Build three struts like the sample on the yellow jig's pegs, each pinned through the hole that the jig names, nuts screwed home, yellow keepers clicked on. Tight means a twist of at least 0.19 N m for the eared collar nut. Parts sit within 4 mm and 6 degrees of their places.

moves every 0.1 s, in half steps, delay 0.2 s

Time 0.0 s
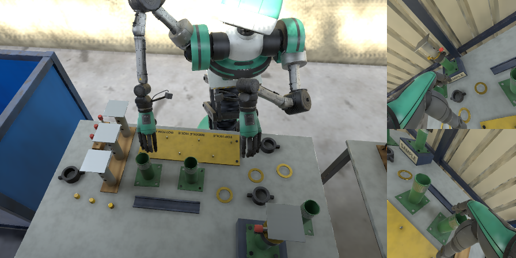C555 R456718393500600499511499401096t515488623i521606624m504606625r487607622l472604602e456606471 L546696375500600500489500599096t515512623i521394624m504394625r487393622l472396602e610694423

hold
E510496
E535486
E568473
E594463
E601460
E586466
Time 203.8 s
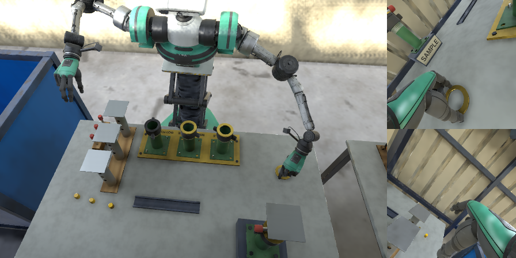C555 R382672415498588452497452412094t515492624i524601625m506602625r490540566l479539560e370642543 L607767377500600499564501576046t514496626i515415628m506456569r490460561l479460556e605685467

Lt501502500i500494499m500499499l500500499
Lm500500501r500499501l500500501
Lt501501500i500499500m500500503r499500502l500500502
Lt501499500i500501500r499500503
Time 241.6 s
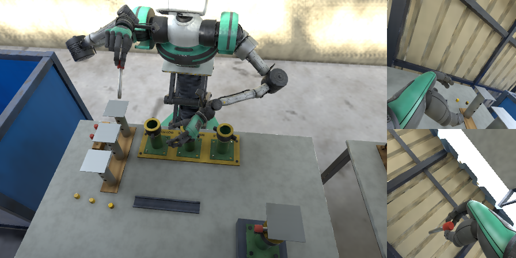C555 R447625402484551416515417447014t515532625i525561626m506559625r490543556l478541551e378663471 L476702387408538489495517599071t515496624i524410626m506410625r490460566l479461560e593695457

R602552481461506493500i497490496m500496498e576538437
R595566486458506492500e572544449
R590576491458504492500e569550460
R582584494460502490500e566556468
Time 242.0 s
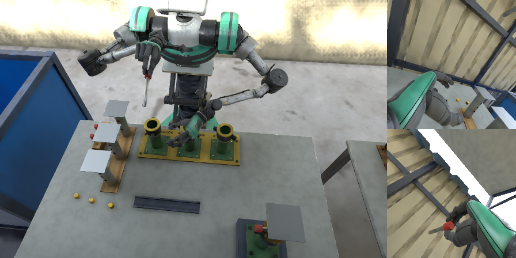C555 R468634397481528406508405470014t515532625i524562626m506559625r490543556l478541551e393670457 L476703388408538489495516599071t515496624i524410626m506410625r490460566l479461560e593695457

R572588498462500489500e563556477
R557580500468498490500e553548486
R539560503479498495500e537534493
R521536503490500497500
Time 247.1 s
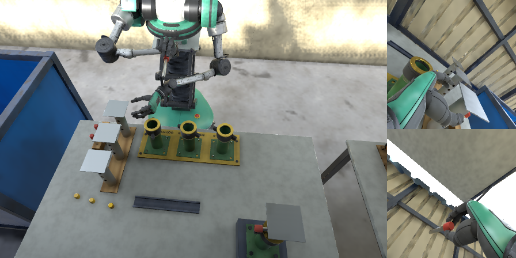C555 R472655450486500401501400500014t515532625i524562626m506559625r490543556l478541551e393684502 L427718438403514479479500598071t515496624i524410626m506410625r490460566l479461560e536726520

L433514488
L427514489e429496491
L435510490500500500500e437492490
L447508491e445492493
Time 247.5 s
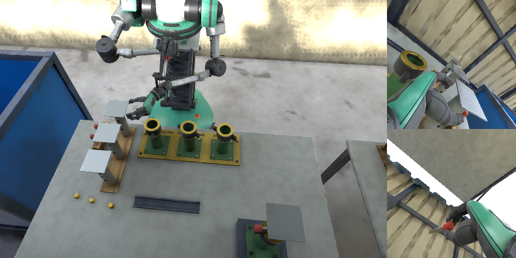C555 R472655450486500401501400500014t515532625i524561626m506560625r490543556l478541551e393684502 L417721437403514479479500598071t515496624i524410626m506410625r490460566l479461560e524726519

L457506492e452494499
L469504493e466494499
Le482496500
L496500500
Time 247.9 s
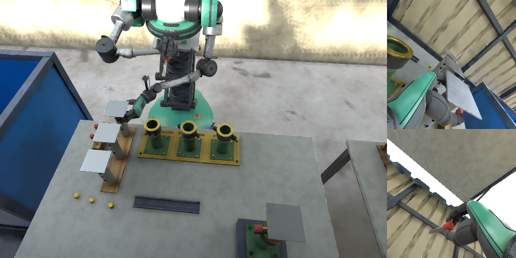C555 R472655450486500401501400500014t515532625i524561626m506560625r490543556l478541551e393684502 L406722435403513479479500598072t515496624i524410626m506410625r490460566l479461560e515725518

hold
Lt500495500i500504500m500505500
hold
Lm500505500
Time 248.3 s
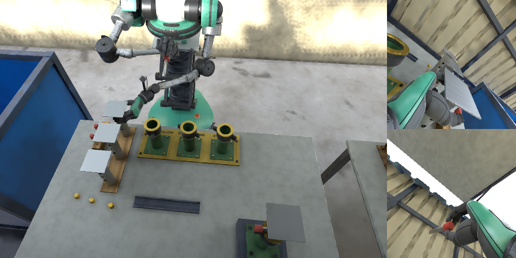C555 R472655450486500401501400500014t515532625i524561626m506560625r490543556l478541551e393684502 L405722435403514479479500598071t515496624i524410626m506410625r490460566l479461560e514725519

Lt500496500i500504500m500505500
Lt500496500i500504500m500505500
Lt500496500i500504500m500505500
Lt500496500i500504500m500505500
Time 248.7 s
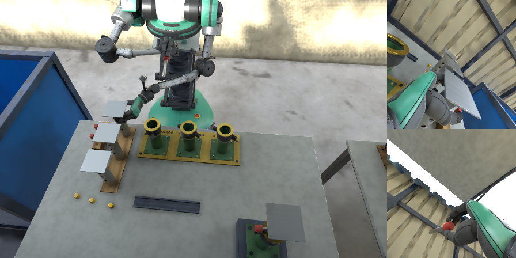C555 R472655450486500401501400500014t515532625i524561626m506560625r490543556l478541551e393684502 L405722435403514479479500598060t515491624i524415626m506417625r490460566l479461560e514725519

Lt500496500i500505500m500505500
Lt500496500i500505500m500505500
Lt500496500i500505500m500501500
Lt500496500i500506500
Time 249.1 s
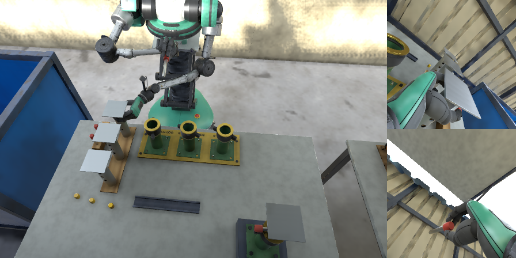C555 R472655450486500401501400500014t515532625i524561626m506560625r490543556l478541551e393684502 L405722435403514479479500598050t515486624i524421626m506422626r490460566l479461560e514725519

Lt500496500i500506500m500499500
Lt500496500i500501500
Lt501496500
Lt501496500
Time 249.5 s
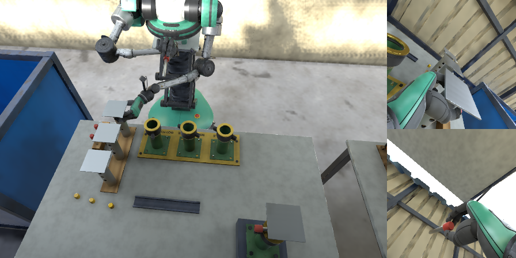C555 R472655450486500401501400500014t515532625i524561626m506560625r490543556l478541551e393684502 L405722435403513479479500598044t514482624i524425626m506422626r490460566l479461560e514725519

Lt500496500
Lt501495499i499505499m500504499
Rt503515495i498489496m500497499 Lt502480495i498513497m500511497r500500498l500500498
Lt503467488i498520495m499518494r500500497
Lt504463486i498522495m499519494l501500497
Lt504463486i498522495r500500497
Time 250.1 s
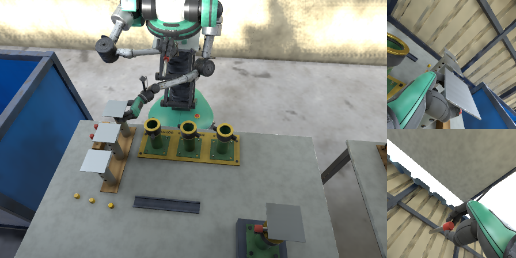C555 R472655450486500401501400500014t515532625i524561626m506560625r490543556l478541551e393684502 L405722435403513479479500598038t515477624i524425625m507424625r490460565l479461559e514725519

Lr500500497l501499497
Li498522494
Lr500500497l500500498
Ll500500498
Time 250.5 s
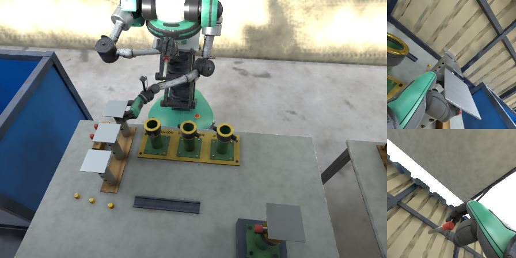C555 R472655450486500401501400500014t515532624i524561626m506560625r490543556l478541551e393684502 L405722435403513479479500598036t515476624i524426625m506425625r490460561l479460555e514725519

Lr500499497l500500498
hold
Lr500499498l500499498
L500496502
hold
Lr500499499l500499499
hold
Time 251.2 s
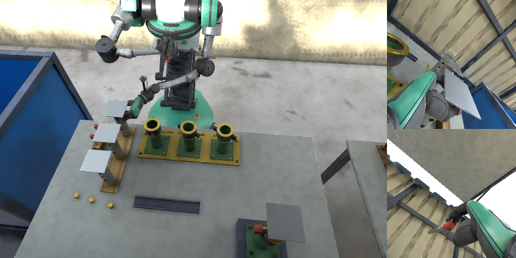C555 R472655450486500401501400500014t515532624i524561626m506560625r490543556l478541551e393684502 L405722435403513479479500598036t515477624i524426625m506425625r490458556l478458551e514725519

hold
R496482504 L500480502r499499499
R493468509500504500500 L500458502
R482460520498516502500 L500432502
R473462533498528502500e516514498 L500416502500502500500
R456470544498536504500e513540507 L506404497500508498500
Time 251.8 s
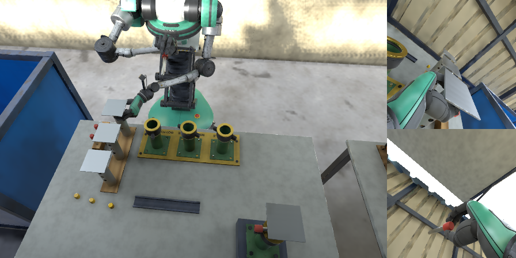C555 R469651451482500402501400500014t515532624i524561626m506560625r490543556l478541551e393682501 L405717435403513479479500598036t514477624i524426625m506425625r490458556l478458551e515724517

R443484552500538504500e506556516 L507396493500516498500
R429500557498538504500t504514496m500496498e493566529 L518394480500524498500
R422514562498534504500e482576544 L527394469500530500500
R422532562501528506500e470586561 L544396458498526500500
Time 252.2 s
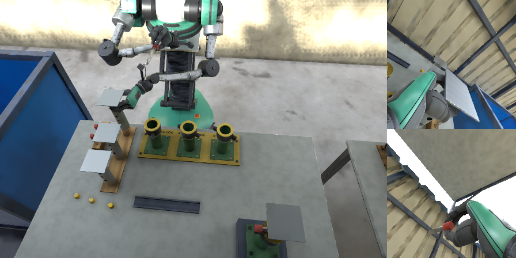C555 R458647461458499409504400499014t515532624i524561626m506560625r490543556l478541551e394692504 L406698433402514489488499599036t512477624i524426625m506425625r490458556l478458551e522713504

R425548560501522506500e459590578 L558400452498520500500
R434570549501514506500e453590595 L571408449
R447586537499506506500e445570598 L581414448500500500500
R472600519501496506500 L590428453500490500500t508463485r500499500e562440492
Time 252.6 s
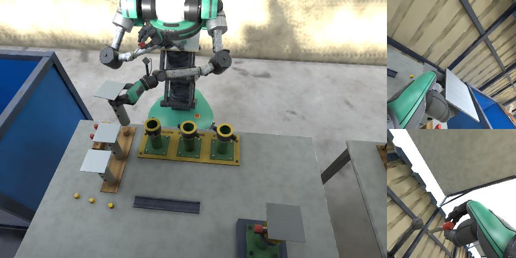C555 R442656472445499416507400497014t516532624i524561626m506559625r490543556l478541551e386709519 L416680425401514503503500600036t512476624i524426625m506425625r490458556l478458551e536691491

R492606501501486506500 L595436463498484500500e559468506
R513608485501476506500 L600452474498474500500e556504519
R522604476501470506500 L599466486500468500500e549528525
R528594473502466504500 L582490498500466500500e537544527
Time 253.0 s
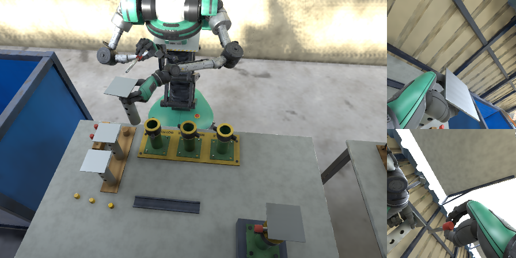C555 R439677473452496412512401498014t516532624i524561626m506559625r490543556l478541551e376714533 L434668416401514492492500600036t513476624i524426625m506425625r490457556l478458551e548684491

R526582473500464504500 L561506504498468500500e523546526
R524572476500462504500 L535524507498476500500e510542521
R520566478500462504500 L517524506498486500500e502530516
R520570480502468502500 L505516506500494500500e499518510
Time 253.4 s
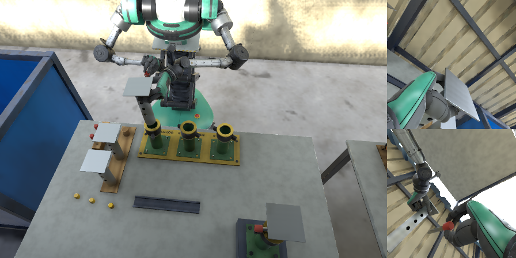C555 R445695466475495403515401501014t516532624i524561626m506559625r490543556l478541551e371712536 L448670415405514471471500596036t513476624i524426625m506425625r490457556l478458551e553692496

R520572482500476502500t502514496m500497499 L500504504e498508504
R517562488
R510546495
R504524500
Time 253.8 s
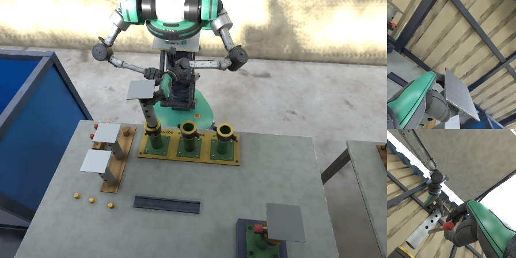C555 R449709462492495400516401503014t516532624i524561626m506560625r490543556l478541551e371712536 L448673415406513469468500595036t513476624i524426625m506425625r490457556l478458551e553695497

R502508502
R500498504500500500500
hold
hold
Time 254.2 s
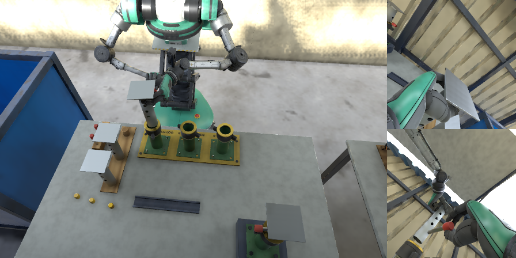C555 R450713462492496400516401503014t515532624i524561626m506560625r490543556l478541551e372713536 L448673415406513469468500595036t513476624i524426625m506425625r490457556l478458551e553695497

R500498502
Lt508463485
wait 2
R500496504 L501492506
R501494506
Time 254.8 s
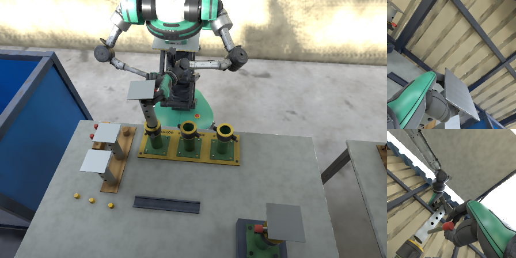C555 R450713462492496400516401503014t515532624i524561626m506560625r490543556l478541551e372713536 L448673415406513469468500595036t514476624i524426625m506425625r490457556l478458551e553695497

hold
hold
R500498502
hold
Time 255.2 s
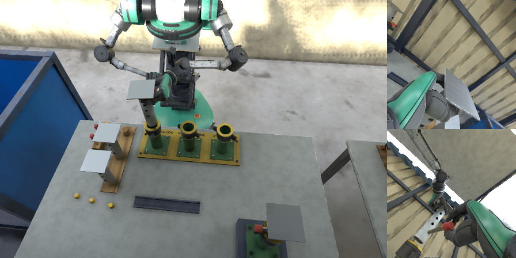C555 R450712462492496400516401503014t515532624i524561626m506560625r490543556l478541551e372713536 L448673415406513469468500595036t514476624i524426625m506425625r490457556l478458551e553695497

R499498494 L502498504498500502500
R498500480498502500500 L505506506498500504500
R499500470496504500500 L505512508500500504500
R499502466494504501500 L505512508500500504500
R499500474496504498500 L503508506
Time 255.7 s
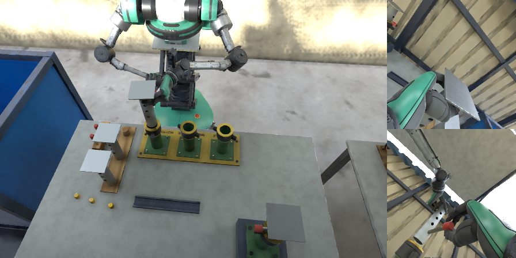C555 R450713458491495401516401504014t515532624i524561626m506560625r490543556l478541551e373714535 L449674416406511469468499595036t514476624i524426625m506425625r490457556l478458551e553697499

R499500486 L501504506498500502500
R500498498 Le502500500
hold
hold
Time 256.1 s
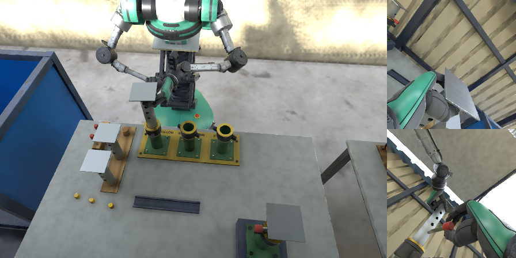C555 R449713454489493401516401505014t515532624i524561626m506560625r490543556l478541551e375714533 L449676416405509469468499595036t514476624i524426625m506425625r490457556l478458551e553699500

hold
hold
L502494504500498500500
R500496502498500500500t501514496 L502494504502498500500
hold
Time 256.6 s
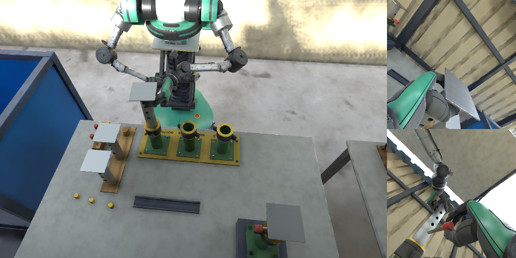C555 R449713455489494401516401505014t515532624i524561626m506560625r490543556l478541551e375714533 L449676416406509468468499595036t514476624i524426625m506425625r490457556l478458551e553699500

hold
L500494502500500500500
hold
hold
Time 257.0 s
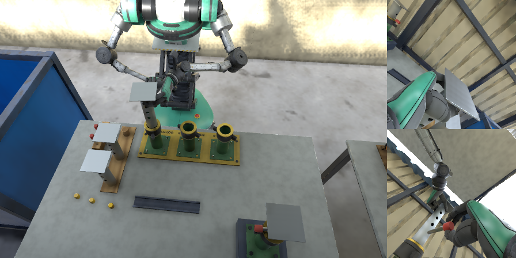C555 R449713454489493401516401505014t514532624i524561626m506560625r490543556l478541551e375714533 L449676416406509468468498595036t514476624i524426625m506425625r490457556l478458551e553699500

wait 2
L501498506
L501500506
L500504504t509463485
Rt503514496m500496498 L502502502
L502504502
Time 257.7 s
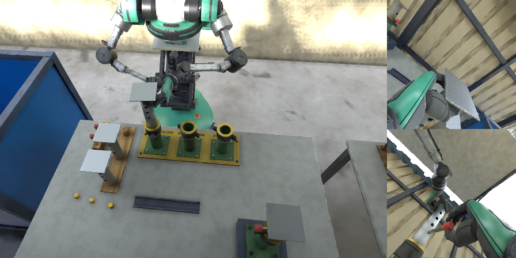C555 R449713454489493401516401505014t514532624i524561626m506560625r490543556l478541551e375714533 L449677417406509468468498595036t514476624i524426625m506425625r490457556l478458551e553700500

L502500502
hold
hold
R502498500 L498496504498502500500
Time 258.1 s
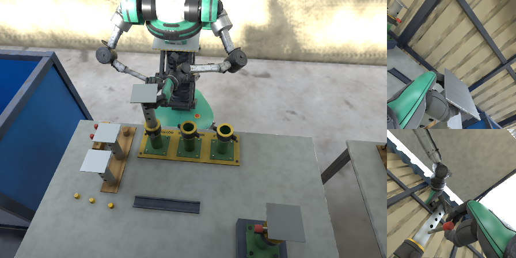C555 R449713454489493401516401505014t515532624i524561626m507560625r490543556l478541551e375714533 L449679416406509468468498595036t515477624i524426625m506425625r490457556l478458551e553701501

R502498496 L498498502
R501496494 L500500502498500498500
R499496494 L500504502498500498500
R500498496 L500508504
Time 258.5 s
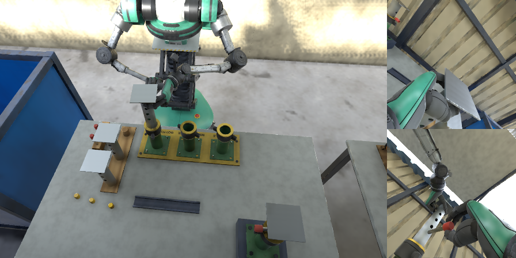C555 R449713453489493401516401505014t515532624i524561626m507560625r490543556l478541551e376714533 L449679416406509468468499595036t515477624i524426625m506425625r490457556l478458551e553701501

L500516504
L500520504e501510508
R500496502 L500522504e499510508
L500514504e499508506
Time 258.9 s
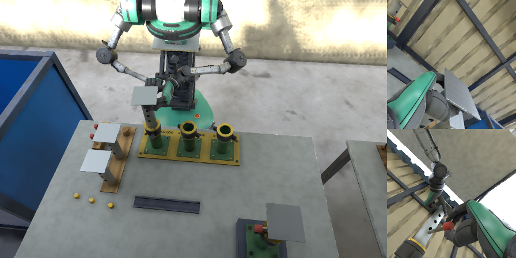C555 R449713453489493401516401505014t515532624i524561626m507560625r490543556l478541551e376714532 L449683416406509469468500595036t515477624i524426625m506425625r490457556l478458551e553703502

L500504504e500504502
Le500498498
Lt506463485m500517495
L500492502
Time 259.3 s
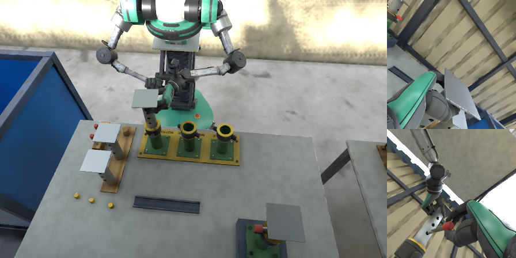C555 R449713452489493401516401505014t515532624i524561626m507560625r490543556l478541551e376714532 L449686416406509469468499595036t515477624i524426625m506425625r490457556l478458551e553704503

Rt504514496
hold
hold
R502498498
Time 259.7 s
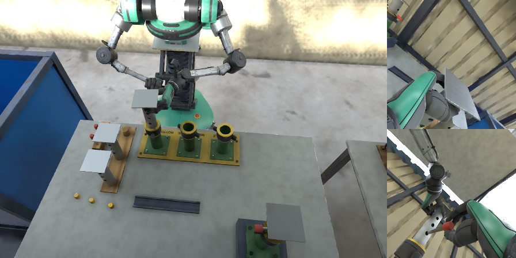C555 R449713452489493401516401505014t516532625i524561626m507560625r490543556l478541551e376714532 L449686416405509469468499595036t514477624i524426625m506425625r490457556l478458551e553704503

R501500494
R501500492
R501498490500502500500
R501496490
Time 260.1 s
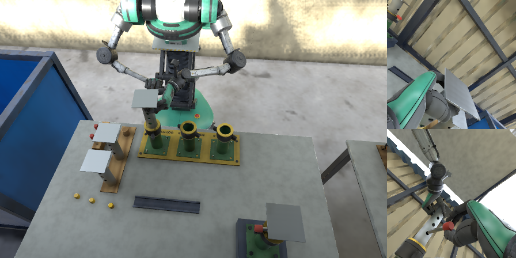C555 R449713451489493401516401505014t516532625i524561626m507559625r490543556l478541551e377714532 L449686416405509469468499595036t514477624i524426625m506425625r490457556l478458551e553704503

R501496490
R501498494
R499498494
hold
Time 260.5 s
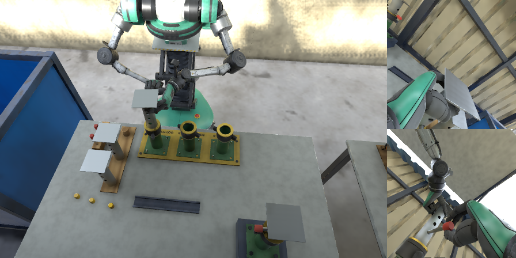C555 R450713449488493401516401505014t516532625i524561626m507559625r490543556l478541551e378714531 L449686416406509469468499595036t514477624i524426625m506425625r490457556l478458551e553704503

R500496500
R502498502
hold
R500498502
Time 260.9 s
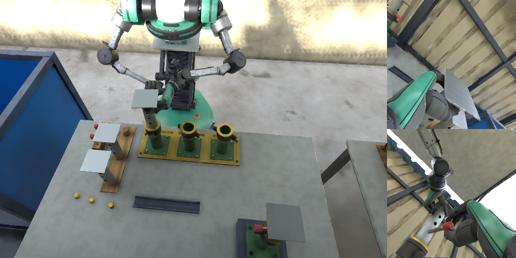C555 R450713448488493401516401505014t516532625i524561626m507559625r490543556l478541551e378714530 L449686416405509469468499595036t514477624i524426625m506425625r490457556l478458551e553704503

hold
hold
R499498492t502514496
R500498480
R499498472498498500500
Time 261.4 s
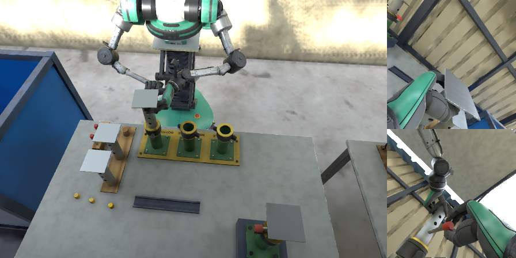C555 R449713447488493401516401505014t516532625i524561626m507559625r490543556l478541551e378714530 L449686416405509469468499595036t514477624i524426625m506425625r490457556l478458551e553704503

R501496470
R499496472
R499496474
R500498478
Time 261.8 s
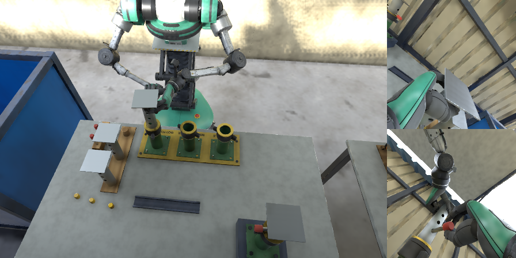C555 R449713441489493401516401506014t515532625i524561626m507560625r490543556l478541551e380714528 L449686416406509469468499595036t514477624i524426625m506425625r490457556l478458551e553704503

R500498478
R501498474e510492483
R501496472
R501496472
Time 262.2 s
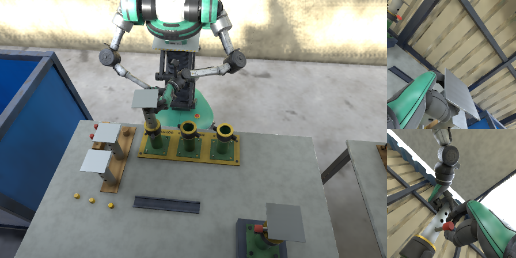C555 R449713435489493401516401506014t515532625i524561626m507560625r490543556l478541551e382713525 L449686416406509469468499595036t514477624i524426625m506425625r490457556l478458551e553704503

R500498476
R501498486
R500498496
hold
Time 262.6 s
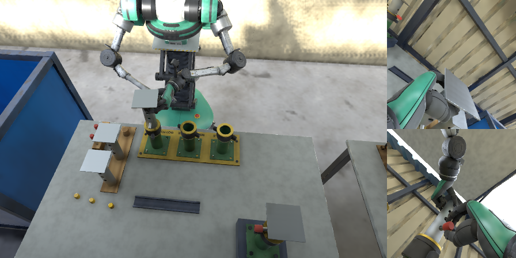C555 R449713430489493401516401506014t515532625i524561626m507560625r490543556l478541551e385712523 L449686416406509469468499595036t514477624i524426625m506425625r490457556l478458551e553704503

hold
hold
Rt501507498i499494498m500498499
Rt499500500i500499500m500499500
Rt500499500i500501500m500501500
